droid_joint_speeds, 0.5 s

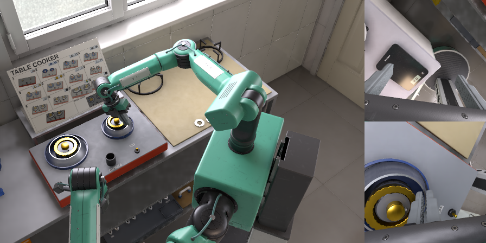R joints 89 36 -101 82 -74 97 -50, 586 -231 118, -42 -4 -91, -90 -8 42, 6. L joints 101 70 -77 130 -72 105 -117, 405 311 322, 0 0 -100, 0 -100 0, 110. Torso joints 615. Base. Camera -18 764 1428, 22 -63 -75, -93 -36 3

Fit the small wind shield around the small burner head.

[0.04, 0.02, 0.02, 0.04, 0.02, 0.04, 0.03, 0.93, 0.00, 0.00, 0.00, 0.01, 0.00, 0.00, 0.00, 0.00, 0.000, 0.000, 0.000, 0.000]
